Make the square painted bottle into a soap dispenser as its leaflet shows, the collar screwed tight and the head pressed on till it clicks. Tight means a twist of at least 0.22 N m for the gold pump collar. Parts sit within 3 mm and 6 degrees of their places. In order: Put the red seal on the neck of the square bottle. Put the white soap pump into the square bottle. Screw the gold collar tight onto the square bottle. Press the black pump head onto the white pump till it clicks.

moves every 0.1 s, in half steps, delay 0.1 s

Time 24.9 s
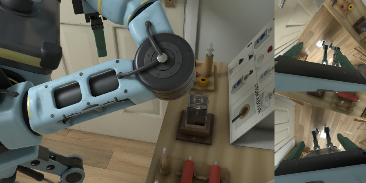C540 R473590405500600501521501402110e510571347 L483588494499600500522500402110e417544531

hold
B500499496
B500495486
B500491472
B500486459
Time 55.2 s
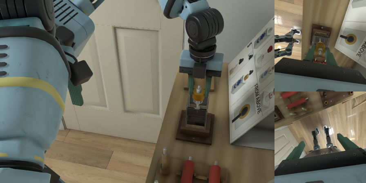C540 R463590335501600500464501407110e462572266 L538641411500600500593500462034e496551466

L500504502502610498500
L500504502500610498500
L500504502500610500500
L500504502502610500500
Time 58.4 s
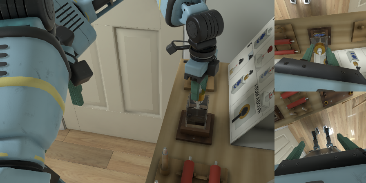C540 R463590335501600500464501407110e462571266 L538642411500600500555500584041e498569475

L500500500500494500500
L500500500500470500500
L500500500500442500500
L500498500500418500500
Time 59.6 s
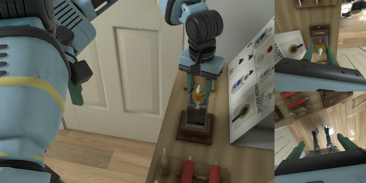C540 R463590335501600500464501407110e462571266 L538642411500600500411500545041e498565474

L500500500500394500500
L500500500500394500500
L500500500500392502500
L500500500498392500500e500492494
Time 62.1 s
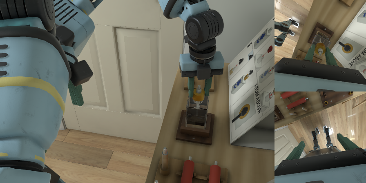C540 R463590335501600500464501407110e462571266 L538642411500600500600500503034e496549464

L500500500500530500500
L500500500500558500500
L500500500500584500500
L500500500500602498500
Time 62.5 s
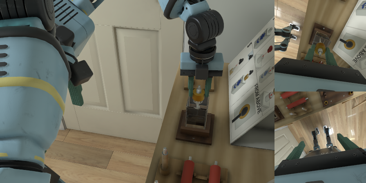C540 R463590335501600500464501407110e462571266 L538642411500600500598500481034e496551465

L500500500500608498500
L500500500500608498500
L500500500502610500500
L500500500502610500500
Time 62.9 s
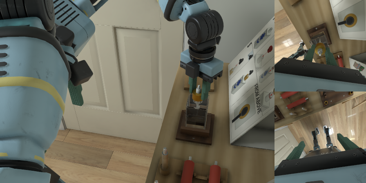C540 R463590335501600500464501407110e462571266 L537642411500600500557500418034e497555469

L500500500500610500500
L500500502500610498500
L500500502500610498500
L500500502502610500500
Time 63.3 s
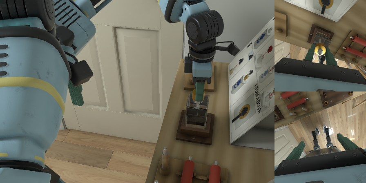C540 R463590335501600500464501407110e462571266 L538642411500600500479500402034e497559471

L500500500502610500500
L500500500502608498500e504518506
L500500500500610498500
L500500502500610498500
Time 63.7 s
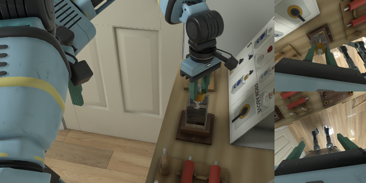C540 R463590335501600500464501407110e462571266 L537642411500600500414500449034e498562472

L502500502502610498500
L502500500502610498500
L500502500500610500500
L500500500500610500500
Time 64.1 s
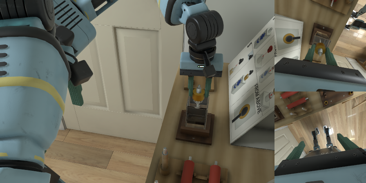C540 R463590335501600500464501407110e462571266 L538642411500600500404500527034e498565473

L500500500500608498500
L500500500500610498500e502514504
L500500500502610498500
L500500500502610500500
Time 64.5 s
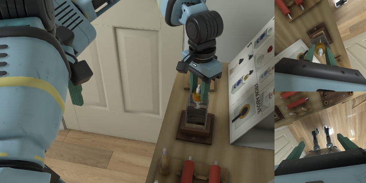C540 R463590335501600500464501407110e462571266 L538642411500600500454500589034e498567474

L500500502502610500500
L500500502500608500500
L500500502500594498500
L500500500502576498500e502510502
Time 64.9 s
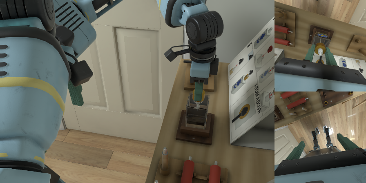C540 R463590335501600500464501407110e462571266 L538642411500600500533500594034e499568475

L500500500502542500500
hold
L502500502500502500500
hold
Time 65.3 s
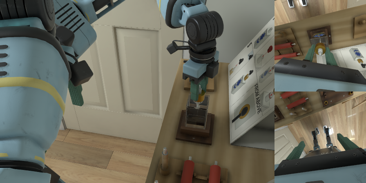C540 R463590335501600500464501407110e462571266 L537643411500600500564500577034e499570475

hold
L500500500500500498514
L500500500502500498507
hold
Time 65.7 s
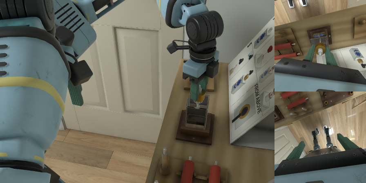C540 R463590335501600500464501407110e462571266 L538642411500600499564500577039e499570475

L500500500500500500500
L500500500500496500500
L500500500500470500500
L500500500500442500500
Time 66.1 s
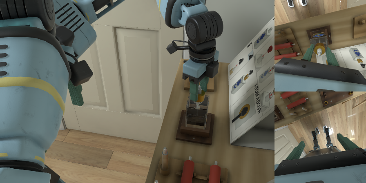C540 R463590335501600500464501407110e462572266 L538642411500600500563500577041e499570475

L500500500498416502500
L500500500498400502500
L500500500500392500500
L500500500500390500500e500494498
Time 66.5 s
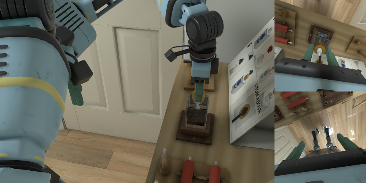C540 R463590335501600500464501407110e462572266 L538643411500600500511500599041e498568475

L500500500500390500500
L500500500500392502500
L500500498498390502500
L500500500500390500500
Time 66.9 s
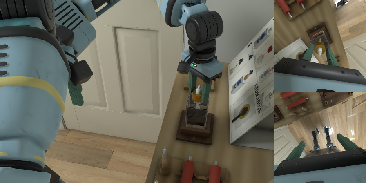C540 R463590335501600500464501407110e462571266 L538643411500600500435500576041e498566474

L498500500500390500500e498494498
L500500500500390500500
L500500500498392502500
L500498500498392500500
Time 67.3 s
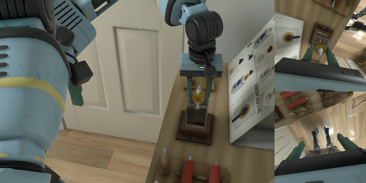C540 R463590335501600500464501407110e462572266 L538643411500600500400500504041e498565473

L500500500500390500500
L500500498500390502500
L500500500500390502500e500492496
L500500500500390500500
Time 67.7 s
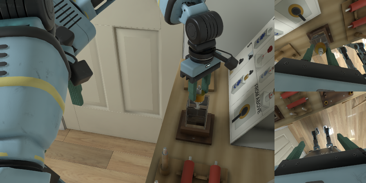C540 R463590335501600500464501407110e462572266 L538643411500600500428500430041e498561472

L500500500498392500500
L500500500498390500500
L500500500500390502500
L500500500500390502500
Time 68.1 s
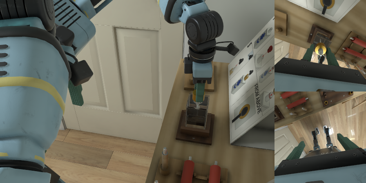C540 R463590335501600500464501407110e462572266 L538643411500600500513500401041e498558470

L500500500500390500500
L500500500498390500500
L500500500500392500500
L500500500500394500500
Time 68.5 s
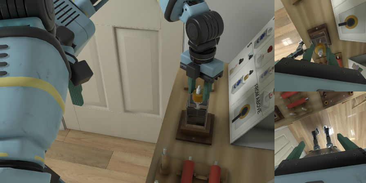C540 R463590335501600500464501407110e462571266 L538642411500600500575500434041e497555468

L500500498500406500500
L498500500498426500500
L500500500500458500500e498496500
L500500500500486500500
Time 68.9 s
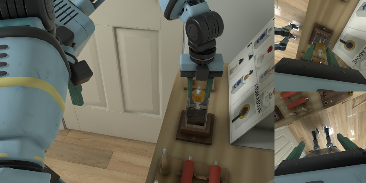C540 R463590335501600500464501407110e462571266 L538642411500600500600500496041e496550465

hold
L500500500500500500488
hold
hold
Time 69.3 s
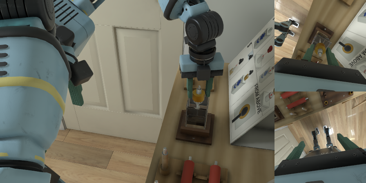C540 R463590335501600500464501407110e462571266 L538643411500600500600500503041e497551465

hold
L500500500500506500500
L500500500500530500494
L500500500500558500500
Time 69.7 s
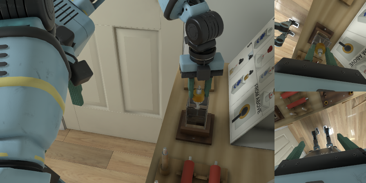C540 R463590335501600500464501407110e462571266 L538643411500600500600500502034e497551465

L500500500500584500500
L500500500500602500500
L500500502500608498500
L500500502500608498500
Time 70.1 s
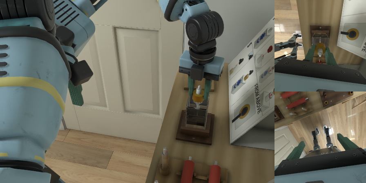C540 R463590335501600500464501407110e462571266 L538643411500600500584500446034e497554468

L500500500502610500500
L500500500502610500500
L500500502502610498500
L500500502500610498500
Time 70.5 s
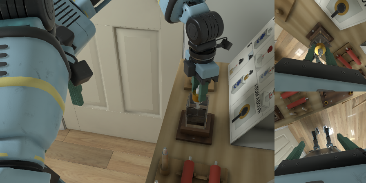C540 R463590335501600500464501407110e462571266 L538643411500600500519500402034e498558470

L500500502502610500500
L500500500502610500500
L500500500502610498500
L500500502502610498500
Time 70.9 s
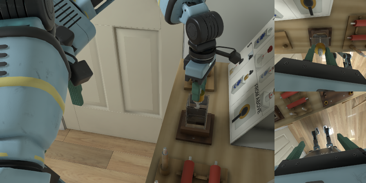C540 R463590335501600500464501407110e462571266 L538643411500600500441499419034e498562472

L500500502502610498500
L500500502502608500500
L502500500502610500500e504518506
L502500500500612498500
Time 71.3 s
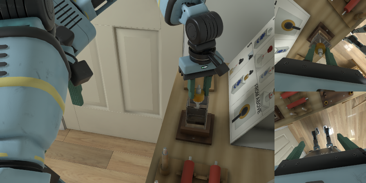C540 R463590335501600500464501407110e462571266 L537643411500600500401500487034e498564473

L500500500500610498500
L500500500500610498500
L500500500500610498500
L500500500500612498500
